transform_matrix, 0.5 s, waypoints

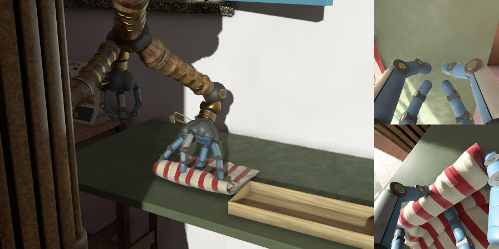R 553 -96 46, -61 4 -79, 79 -7 -61, 45, tips 0 -33 181, 116 0 177, 0 32 181, -123 0 174. L 645 236 159, 0 0 -100, -66 75 0, 35, tips 0 27 179, 27 0 179, 0 -27 179, -28 0 179. Base. Camera -720 -799 675, 83 46 -31, 48 -88 -1
right matrix: 0.076 0.790 -0.609 0.553 0.997 -0.065 0.040 -0.096 -0.008 -0.610 -0.793 0.046; gripper: 0.045; thumb: 0.000 -0.033 0.181; index: 0.116 0.000 0.177; middle: 0.000 0.032 0.181; ring: -0.123 0.000 0.174
left matrix: -0.755 -0.656 0.000 0.645 -0.656 0.755 0.000 0.236 0.000 0.000 -1.000 0.159; gripper: 0.035; thumb: 0.000 0.027 0.179; index: 0.027 0.000 0.179; middle: 0.000 -0.027 0.179; ring: -0.028 0.000 0.179
base: 0.000 0.000 0.000

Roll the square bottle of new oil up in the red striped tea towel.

right matrix: 0.082 0.691 -0.718 0.546 0.997 -0.056 0.059 -0.097 0.001 -0.721 -0.693 0.043; gripper: 0.030; thumb: 0.000 -0.028 0.177; index: 0.136 0.000 0.165; middle: 0.000 0.026 0.177; ring: -0.139 0.000 0.163
left index: 0.028 0.000 0.179
